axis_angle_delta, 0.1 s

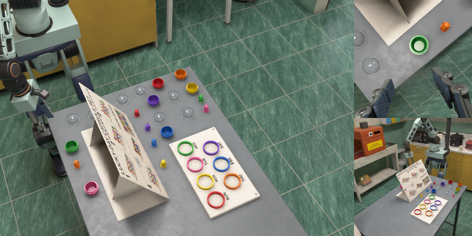R 467 -91 934, 8 20 -98, 90 -44 -2, 68. Base. Camera 1539 -91 2160, -56 27 -78, 44 90 0

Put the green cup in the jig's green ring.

position: 3.5 2.3 -2.2; rotation: 0.20 -0.17 0.97 7.5
base: 0.0 0.0 0.0
